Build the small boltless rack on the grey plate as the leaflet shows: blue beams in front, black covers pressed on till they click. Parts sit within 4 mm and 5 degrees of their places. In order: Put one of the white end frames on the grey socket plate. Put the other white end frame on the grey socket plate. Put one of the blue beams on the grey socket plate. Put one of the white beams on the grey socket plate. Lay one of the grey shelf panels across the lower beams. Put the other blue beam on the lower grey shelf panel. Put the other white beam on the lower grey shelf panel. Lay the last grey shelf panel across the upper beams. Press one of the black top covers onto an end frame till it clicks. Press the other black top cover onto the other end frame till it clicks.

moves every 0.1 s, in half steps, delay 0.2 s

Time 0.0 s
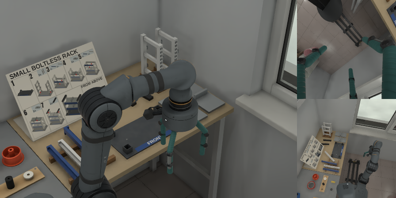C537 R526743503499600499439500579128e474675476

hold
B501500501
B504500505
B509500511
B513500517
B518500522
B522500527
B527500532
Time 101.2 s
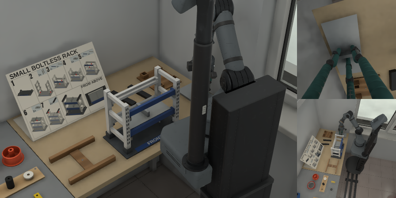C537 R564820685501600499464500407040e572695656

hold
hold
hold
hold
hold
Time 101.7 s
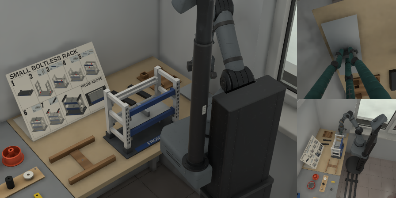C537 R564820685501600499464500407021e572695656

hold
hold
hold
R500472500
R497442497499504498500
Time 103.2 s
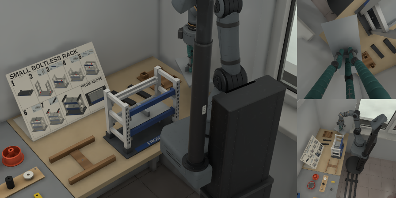C537 R552773675501600500425501434020e573676626

R455404463500538500500
R449410457500538500500e495498476
R438426448498540501500
R427444439498540501500
R417468433498538501500
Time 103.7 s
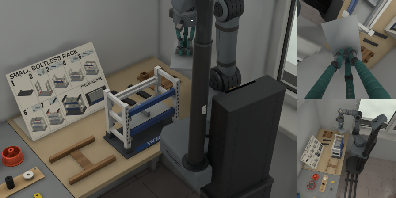C537 R540747665501600500406501465020e573674616

R413484428500538500500
R413496426498538501500
R415498428499538502500
R415500428499538502500
R418504429499538502500
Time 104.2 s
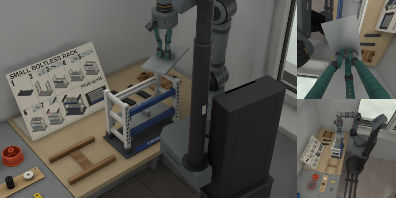C537 R518741646502600500400502501020e566674612

R427514439498534501500
R441530451498528501500
R460552466499520502500
R475568478499514502500e487498506
R489576491501508502500
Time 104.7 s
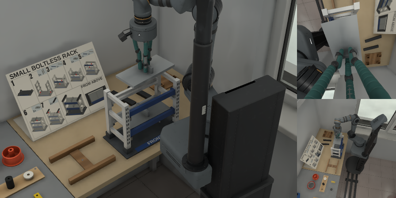C537 R499746630502600500405502531020e555674611

R498576499
R500560500
R502540501
R503518503
hold
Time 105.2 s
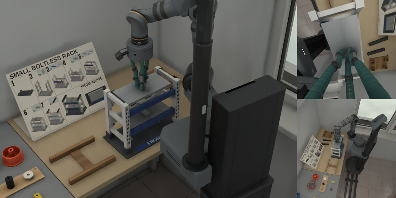C537 R496765628501600500407501536020e551674612

hold
R500498500
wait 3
R500504500498500499500
R500510500
R499514502
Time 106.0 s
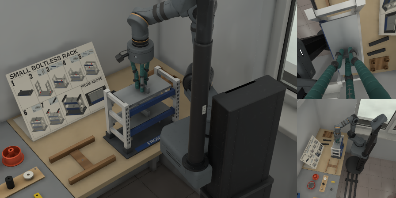C537 R497766628501600500407501536020e551674613

R501518502500502500500
R500518500
R500514500
R500506500
hold
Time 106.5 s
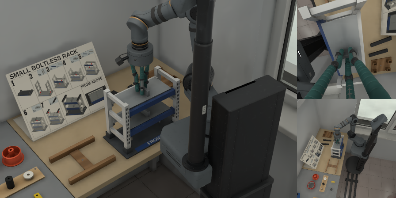C537 R497771628501600499407502536020e548674614

hold
R500502500498500501514
hold
hold
hold
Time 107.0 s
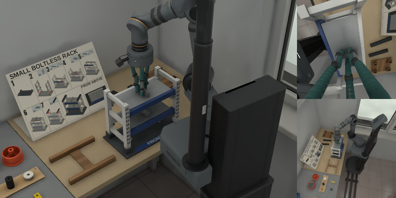C537 R496771628501600499407502536021e548674613

hold
hold
R500488500500500500524
R500466500
R501450502
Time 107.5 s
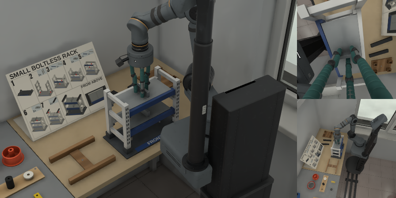C537 R497771628501600498407502536034e548674614

R499444504
R499452517
R497470532500498500500
R496488556
R495502579501496498500
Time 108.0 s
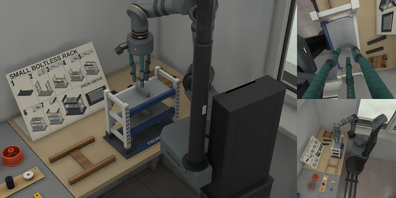C537 R496759631501600499407501536045e551674613

R495516592502496499500
R494530596500496500500
R495544594502496501500
R495558585502496501500
R494568577502496501500
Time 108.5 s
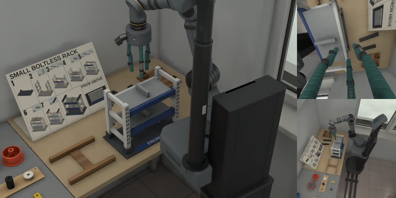C537 R495763653502600498406502533058e543675621

R494574575502496501500
R494576571502494501500
R496578568502494501500
R496578568502496501500
R494578569503496503500
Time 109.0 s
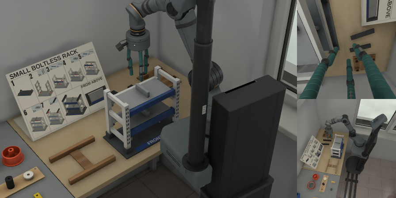C537 R494782673502600498404502528058e533682636

R494578569503496503500
R494576569502496501500
R495574558502496501500
R495570544502496501500
R496558526
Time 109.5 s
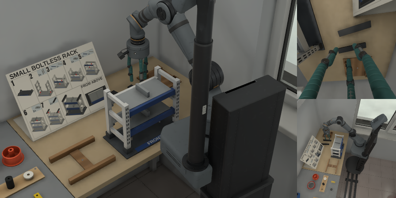C537 R493803691502600498403502524058e525695653

R495542512
R497524503
hold
hold
hold
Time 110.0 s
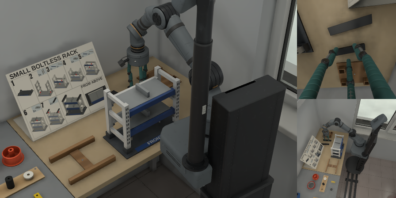C537 R492815696501600498403501523058e521704660

hold
hold
R500520500
R500538500
R500540500
R500530500501498502500
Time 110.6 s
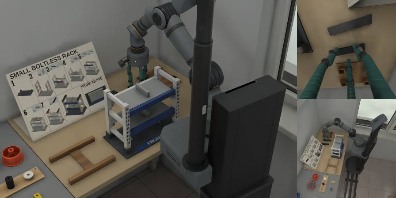C537 R492816696501600499403501523058e521705661

R500516500
hold
hold
R500500500500500500460
R500500500500500500460
R500500500500500500460
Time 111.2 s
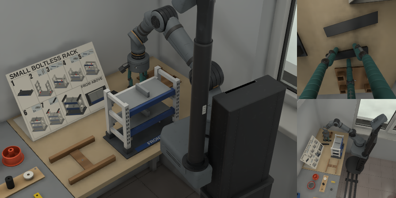C537 R492823696500600499403500522058e520709662

R500500500500500500460
R500500500500500500460
R500500500500500500490
R500500500500500500490
R500500500500500500490
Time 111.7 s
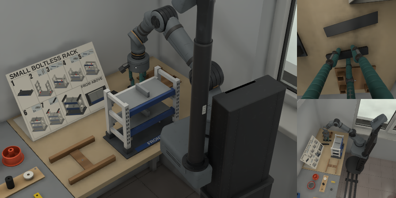C537 R492823696500600499403500522041e520709662

hold
hold
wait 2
R499472498
R498444492500502500500e517470480
R495420478
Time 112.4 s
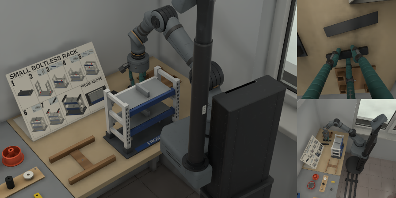C537 R492822696500600499403500522040e520709662

R494408466500502500500
R490402455499504498500
R488402447
R486402448498504499500
R486404448498504499500
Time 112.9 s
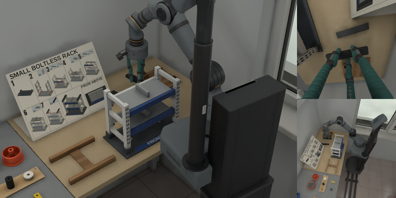C537 R490799688500600500403500525040e525695653

R487406445498504499500
R486406440498504499500
R483412432499504498500
R481420424499504498500
R478432415
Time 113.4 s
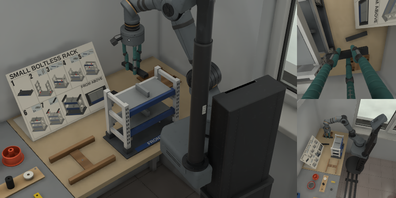C537 R487773674500600500404500528040e529683638

R476442409498504499500
R476454403498504499500
R474466395498504499500
R473478391
R473488391498504499500
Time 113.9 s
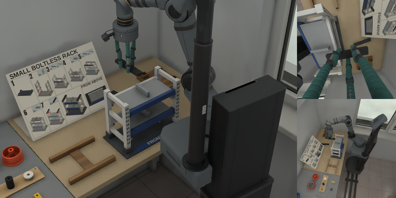C537 R481757650500600500405500532040e533677623

R474496393498504501500
R476500394498504501500
R477500398
R478500408498502501500
R483506432
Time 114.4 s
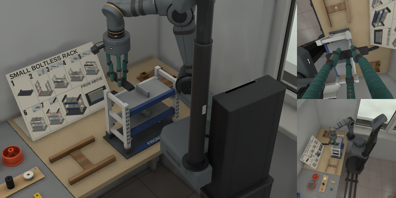C537 R474754621501600500406500535040e532675612

R491512457
R495520478
R498522492
R499516498
hold
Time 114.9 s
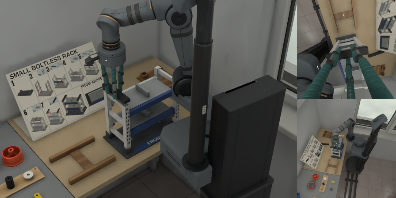C537 R471758607501600500407501536040e530674607

R501500502
hold
hold
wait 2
R498502501
R498506501501500498500
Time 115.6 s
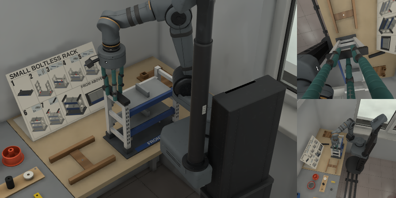C537 R471759607500600500407500536040e529674607

R498510501e492504507
R498512501
R501514502
R502514499
R500516500
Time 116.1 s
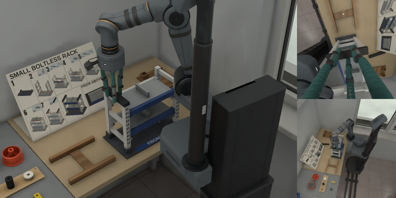C537 R471761607502600500407501536040e528675608

R500516500
R501516502
R501522502
hold
hold
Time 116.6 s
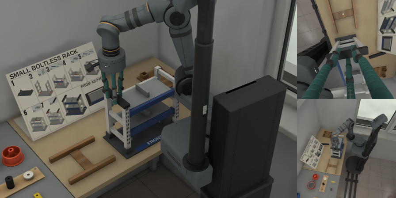C537 R471763607501600500407500536040e528675608

hold
R501514502
R501506502
R501502502
R501498502
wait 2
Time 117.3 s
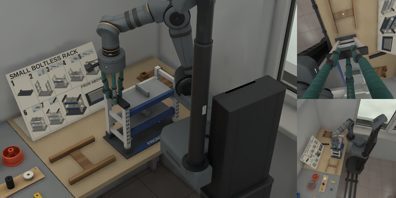C537 R471763607501600500407501536040e528675608

hold
R500498500499500498514
hold
hold
R500500500500500500500
hold
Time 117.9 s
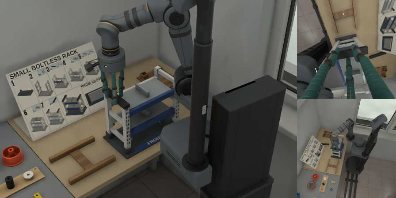C537 R471763607501600500407501536050e528675608

hold
R500488500500500500504
R500464500
R500452508500498500500
R502456520500494500500
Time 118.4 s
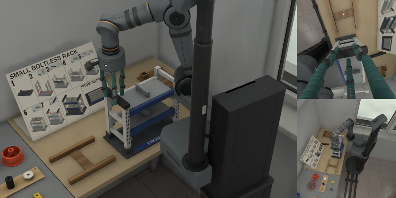C537 R471761607501600500407501536057e528675608

R502470541500488500500
R502484566502480499500
R504500587501472498500
R503514599502466499500
R504528603502464499500
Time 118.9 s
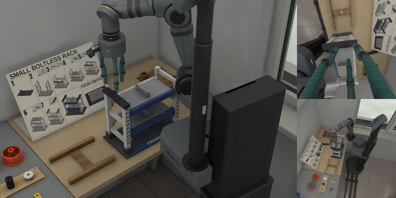C537 R471752618501600500403501524058e530675610

R506540601502462501500
R504554595502460501500
R504566587502460501500
R503574579504462501500
R503578577504462501500
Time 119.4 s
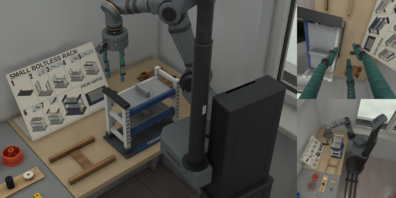C537 R472763645501600501401501490058e526678621

R502578575502462501500
R502580575503462503500
R502580575503462503500
R502578575503462503500
R502578575503462503500
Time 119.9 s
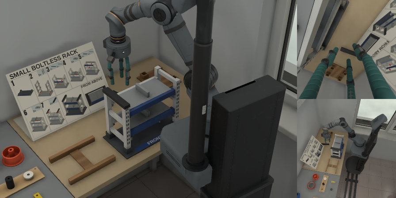C537 R473784665500600502411501455058e520685633

R502580575502460501500
R502578566502466501500
R499574551501474504500
R497562532501482504500
R498544515502490501500
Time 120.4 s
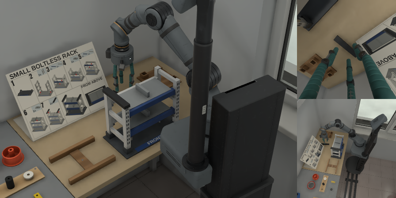C537 R474806684499600502430500428058e514699649

R497526505
hold
R500502500
hold
hold
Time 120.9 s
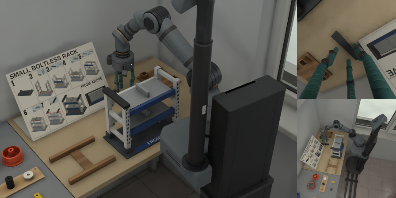C537 R474814688497600503435500424058e512705654

hold
R499520498
R501538498
R500540500
R499530502501500502500
R500518500
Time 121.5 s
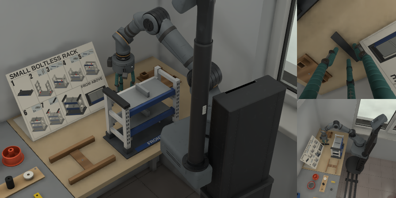C537 R475819687498600503435500424058e511707655

hold
hold
R500500500500500500460
R500500500500500500460
R500500500500500500460
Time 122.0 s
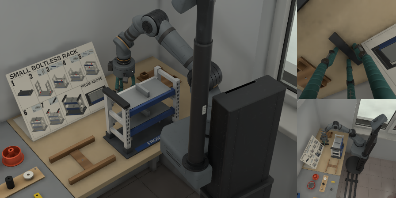C537 R475823687497600503435500424058e510710656

R500500500500500500460
R500500500500500500460
R500500500500500500490
R500500500500500500490
R500500500500500500490
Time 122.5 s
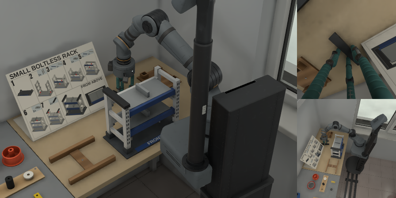C537 R475823687497600503435500424040e510710656

hold
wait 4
R500476500
R501448498
R510424491
R519410486
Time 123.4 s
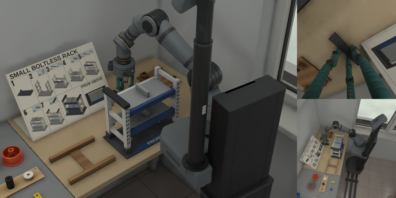C537 R474821688497600503435500424040e511708655

R526402482
R529402479
R528402477499502498500
R528402477499504498500
R528402477498506499500e544464468
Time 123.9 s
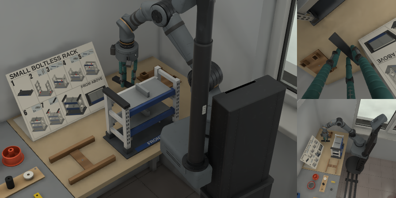C537 R479797684496600504435500424040e521693647

R531402478498506499500
R535402477498508499500
R537406472499508498500
R545420463499508498500
R557434455499508498500
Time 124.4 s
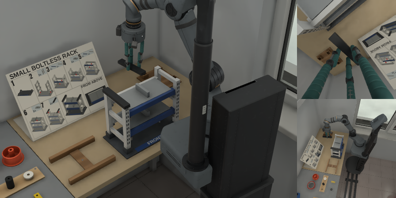C537 R487770678496600504431500427040e533682637

R572454447498508499500
R580470440497508497500
R583486437497508497500
R583496437498508499500
R576502441498508499500
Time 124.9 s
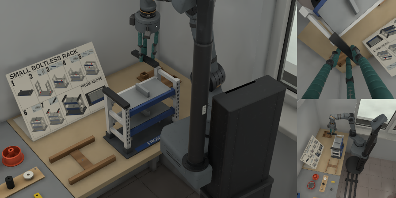C537 R504754665497600504426500432040e550675623

R566502448
R547508463497504497500e549502477
R530514476e536500493
R517520488e520500502
R507522496e507500504
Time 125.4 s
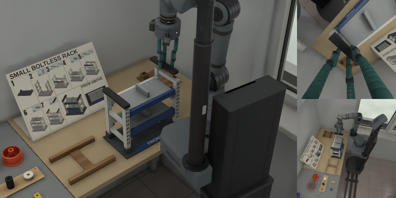C537 R522754651497600504423501437040e569674610

R501516498e503500503
hold
R500500500
hold
hold
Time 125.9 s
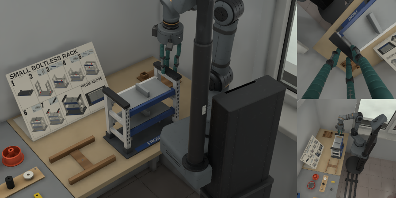C537 R524758649498600503422501437040e572674611

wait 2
R501502502
R499506504502502499500
R499510504
R499512502e504498507
R500512500
R502514499
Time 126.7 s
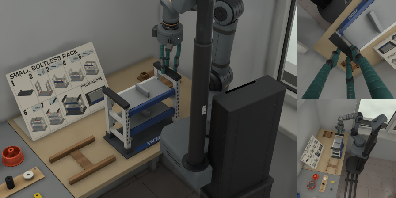C537 R524760650498600504422501438040e571674611

R499516498
R500516500500500500500
R501514502
R501518502
R501520502
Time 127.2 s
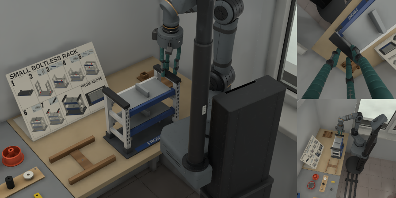C537 R524763650498600504422501437040e572674612

hold
hold
R501510502
R501504502
R501500502
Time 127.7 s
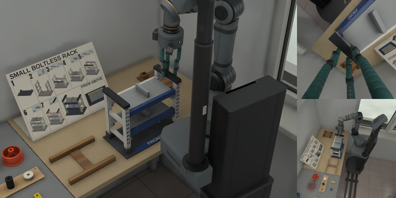C537 R524763650497600504422500437040e572674612

R501496502
hold
hold
R500494500
hold
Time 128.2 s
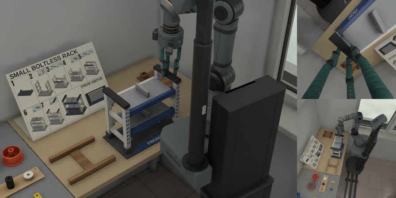C537 R524763650497600504422500437040e572674612

hold
R502500499500500500500
hold
hold
hold
R500500500500500500500
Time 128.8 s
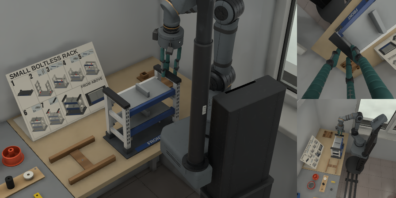C537 R524763650497600504422500437040e572674612

hold
hold
hold
hold
R500500500500500500515
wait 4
